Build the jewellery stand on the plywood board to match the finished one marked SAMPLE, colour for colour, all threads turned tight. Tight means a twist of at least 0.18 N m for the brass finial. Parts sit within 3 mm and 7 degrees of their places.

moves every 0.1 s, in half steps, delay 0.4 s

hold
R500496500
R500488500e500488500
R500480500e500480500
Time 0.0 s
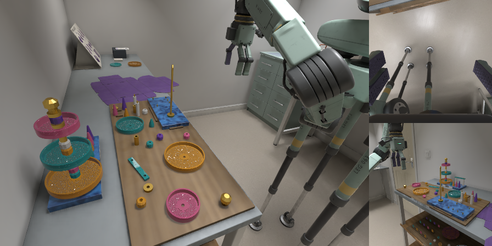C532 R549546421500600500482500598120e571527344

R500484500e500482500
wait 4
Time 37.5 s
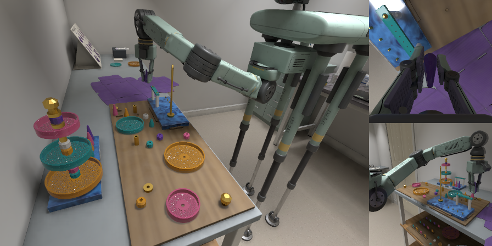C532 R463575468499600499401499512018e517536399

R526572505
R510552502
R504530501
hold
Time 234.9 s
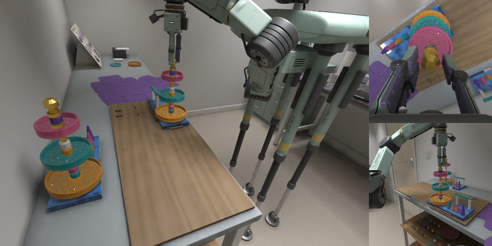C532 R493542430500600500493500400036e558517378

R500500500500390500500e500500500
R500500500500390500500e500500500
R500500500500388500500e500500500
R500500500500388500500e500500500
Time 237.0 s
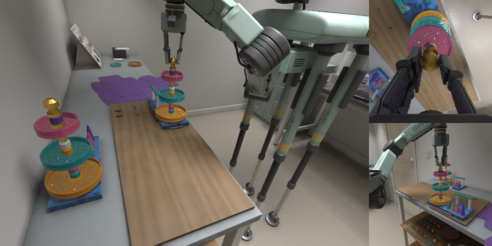C532 R493542430500600500598500482026e552523376

R500500500500612500500e499498502
R500500500500610500500e499500502
R500500500500610500500e499500502
R500500500500608500500e500500500
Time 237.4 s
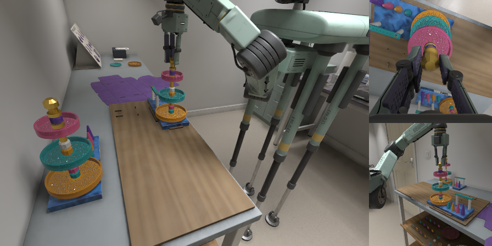C532 R493542430500600500557500418026e552524376

R500500500500584500500e500498500
R500500500500556500500e500500500
R500500500500540500500e500500500
R500500500500536500500e500500500
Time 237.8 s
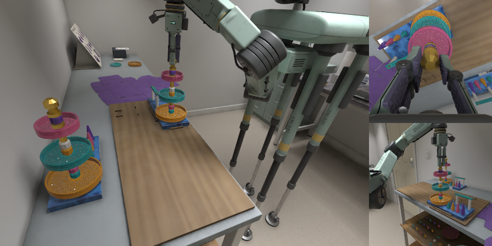C532 R493542430500600500483500401026e552524376

R502500501500536500500e500500500
R502500501500542500500e500500500
R500500500500566500500e500500500
R500500500500592500500e498500499
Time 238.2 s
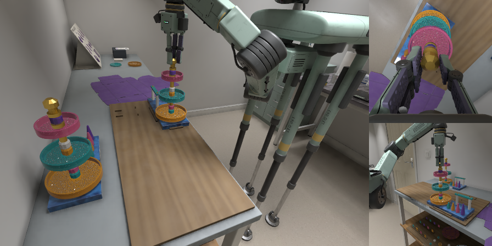C532 R493542430500600500441500420026e552524376

R500500500500606500500e498502499
R502500501500610500500e500500500
R500500500500612500500e500500500
R500500500500606500500e500500500
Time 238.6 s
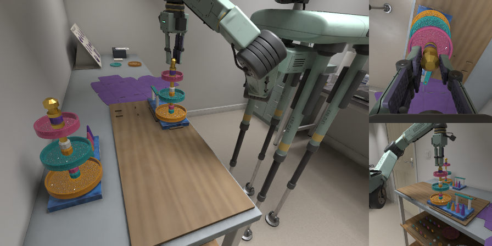C532 R493542430500600500417500444026e552524376

R500500500500582500500e500500500
R502500501500554500500e502500501
R502500501500540500500e500500500
R500500500500538500500e500500500
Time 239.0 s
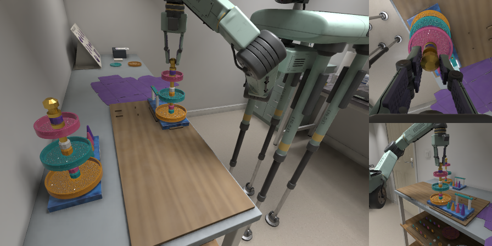C532 R493542430500600500401500516026e551524376

R500500500500536500500e500500500
R500500500500542500500e500500500
R500500500500566500500e500500500
R500500500500592500500e501500498
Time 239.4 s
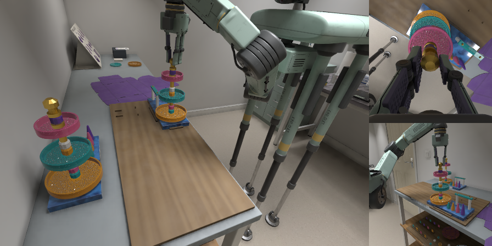C532 R493542430500600500419500559026e551524376

R500500500500606500500e503500499
R500500500500610500500e501502498
R500500500500610500500e500502500
R500500500500602500500e500500500
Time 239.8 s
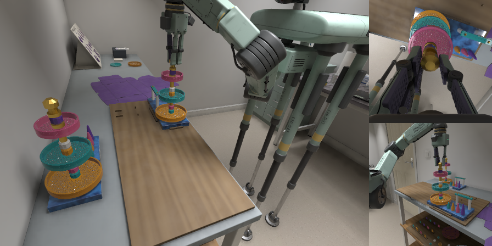C532 R493542430500600500443500582026e551524376

R500500500500566500500
hold
hold
R500500500500500500500
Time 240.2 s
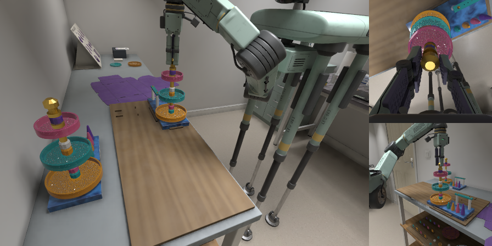C532 R493542430500600500516500599026e551524376

R500500500500500500510
hold
R500500500500492500500e510492502
R500500500500454500500e526474505
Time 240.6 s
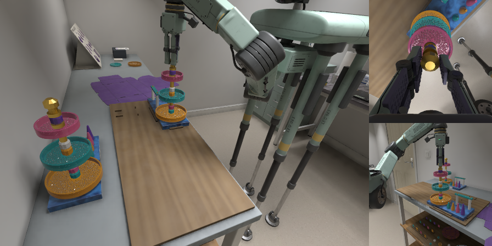C532 R493542430500600500544500590026e551524376

R500500500500414500500
R500500500500392500500e527472508
R500500500500392500500e521478508
R500500500500390500500e515486506
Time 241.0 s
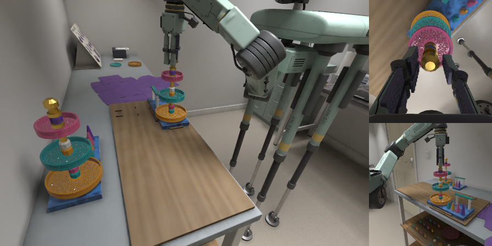C532 R493542430500600500540500592036e551524376

R501498498500390500500e510492502
R500500500502390501500e503500499
R500500500502390501500e501502498
R500502500500390500500e498502499
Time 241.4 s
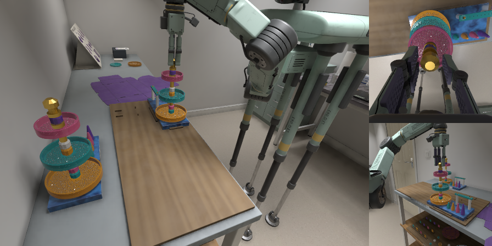C532 R493542430500600500467500595036e557518378

R500500500500390500500e498500499
R500500500500390500500e498500499
R500500500500390500500e500500500
R500500500500390500500e500500500
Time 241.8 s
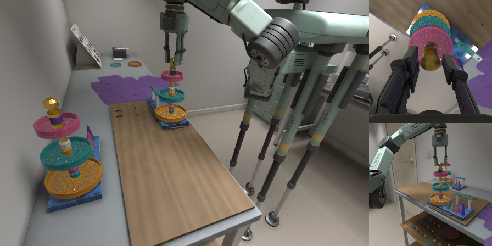C532 R493542430500600500410500544036e558517378

R500500500500388500500e500500500
R500500500500390500500e500502500
R500500500500388500500e500502500
R500500500500388500500e500500500
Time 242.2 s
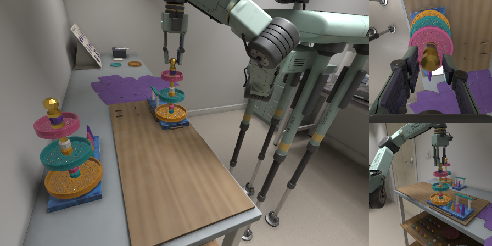C532 R493542430500600500405500468036e558517378

R500500500500388500500e500500500
R500500500500388500500e500500500
R500500500500390500500e498500499
R500500500500388500500e498500499
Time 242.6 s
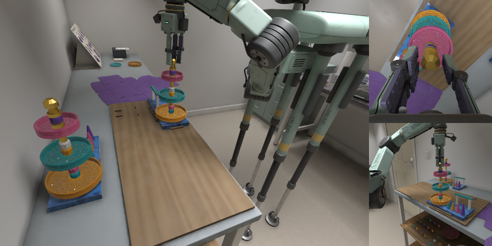C532 R493542430500600500455500411036e558517378

R500500500500388500500e500502500
R500500500500388500500e500502500
R500500500500388500500e500500500
R500500500500390500500e501500498
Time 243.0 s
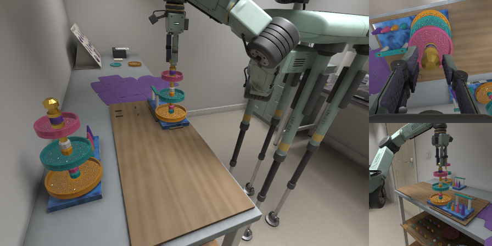C532 R493542430500600500530500405036e558517378

R500500500500390500500e501500498
R500500500500390500500e500500500
R500500500500396500500e500500500
R500500500500432500500
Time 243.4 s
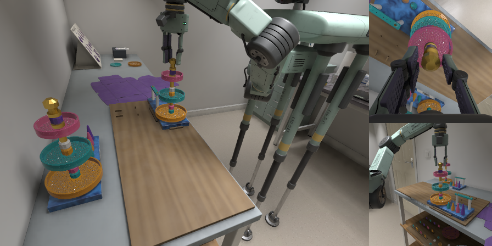C532 R493542430500600500589500455036e558517378

Re500500500
hold
R500500500500500500500
hold
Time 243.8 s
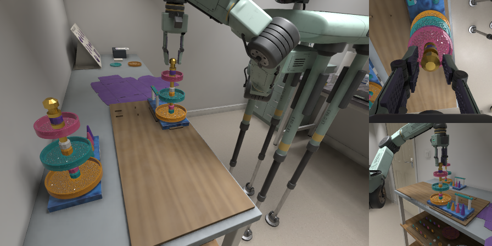C532 R493542430500600500597500526036e558517378

R502500501500500500464
hold
R500500500500502500500
R500500500500504500500
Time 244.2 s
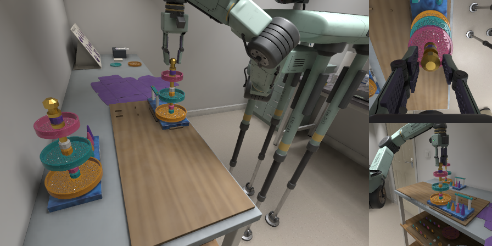C532 R493542430500600500595500531036e558517378

R500500500500512500500
R500500500500548500500
R500500500500586500500
R500500500501606498500
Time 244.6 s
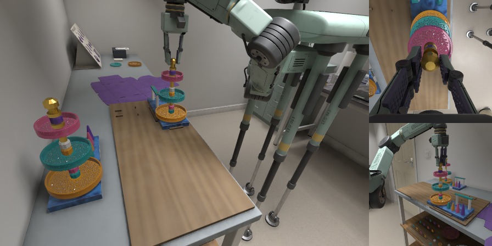C532 R493542430500600500595500530026e558516378

R500500500501608498500e477526494
R500500500500608500500e496506499
R500500500500612500500e504496501
R500500500500610500500e502498501
